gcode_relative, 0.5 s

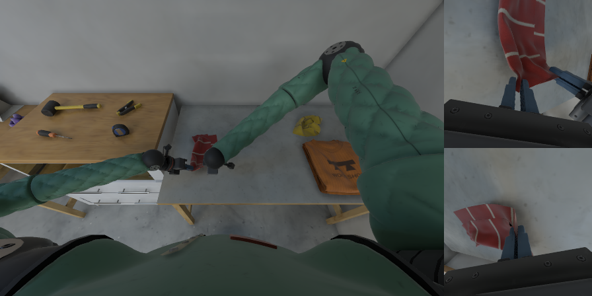R 533 60 874, 38 14 -91, -92 0 -39, 3. L 514 169 875, 26 -55 -79, -16 -83 53, 10. Base. Head 0 53. Camera 137 4 1553, 60 0 -80, 0 -100 0

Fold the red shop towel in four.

T1 G91 G1 X-18.2 Y-1.1 Z-29.9 A-0.1 B-1.5 C0.0 S0.8
T2 G91 G1 X-17.3 Y0.7 Z-32.5 A0.0 B0.0 C0.0 S5.5
